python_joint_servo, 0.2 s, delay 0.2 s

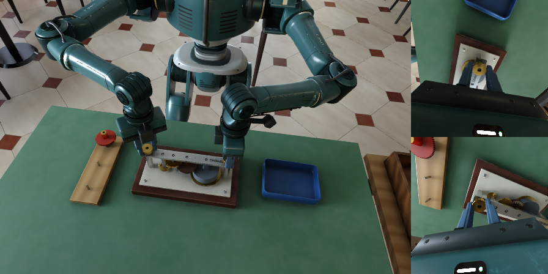R joints 86 29 -86 90 -94 92 -152, 494 -111 973, 0 0 -100, -54 84 0, 27. L joints 76 28 -71 90 -103 101 154, 495 113 973, 0 0 -100, 100 9 0, 29. Torso joints 413. Base. Camera 924 87 1586, -62 -6 -78, -13 99 3
right.servo_j([1.499, 0.511, -1.495, 1.575, -1.635, 1.610, -2.658])
right.gripper.move(0.027)
left.servo_j([1.322, 0.483, -1.246, 1.574, -1.796, 1.771, 2.693])
left.gripper.move(0.029)
torso.move(0.413)
base.move(0.000, 0.000, 0.000)

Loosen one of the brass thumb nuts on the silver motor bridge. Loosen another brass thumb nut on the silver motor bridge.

right.servo_j([1.489, 0.509, -1.483, 1.573, -1.643, 1.621, -2.109])
right.gripper.move(0.042)
left.servo_j([1.345, 0.490, -1.280, 1.571, -1.773, 1.748, 2.149])
left.gripper.move(0.044)
